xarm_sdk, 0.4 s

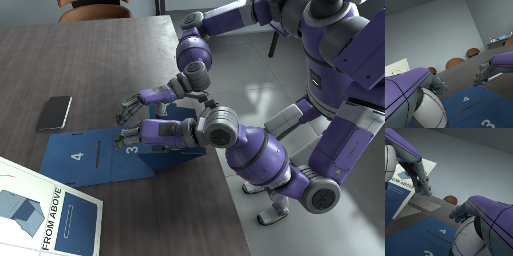R 610 -31 74, 56 24 -79, 82 -7 57, 96, tips 10 -14 121, 21 106 124, 4 106 125, -12 107 122. L 618 64 107, 40 -34 -85, -84 22 -49, 96, tips 15 12 123, 21 -106 124, 4 -106 125, -13 -107 122. Base. Camera 641 478 600, -24 -63 -74, -94 34 2
right.set_servo_cartesian([610.1, -31.0, 74.4, 144.3, -13.7, 94.9])
right.set_gripper_position(850)
right.move_thumb(10.2, -14.2, 121.3)
right.move_index(21.1, 105.7, 124.2)
right.move_middle(4.0, 106.4, 125.3)
right.move_ring(-12.2, 106.9, 121.6)
left.set_servo_cartesian([617.6, 63.9, 107.0, -149.9, -11.7, -111.1])
left.set_gripper_position(850)
left.move_thumb(14.8, 12.2, 123.0)
left.move_index(21.1, -105.7, 124.2)
left.move_middle(4.0, -106.3, 125.3)
left.move_ring(-12.5, -106.9, 121.6)
base.move(0.0, 0.0, 0.0)

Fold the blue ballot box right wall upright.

right.set_servo_cartesian([578.9, -105.0, 109.3, 143.8, -23.1, 91.3])
right.move_thumb(14.7, -12.0, 122.6)
right.move_index(21.1, 105.6, 124.3)
right.move_middle(3.9, 106.3, 125.3)
left.set_servo_cartesian([616.9, 62.5, 106.5, -149.7, -11.6, -111.1])
left.move_thumb(14.8, 12.2, 123.1)
base.move(0.0, 0.1, 0.0)
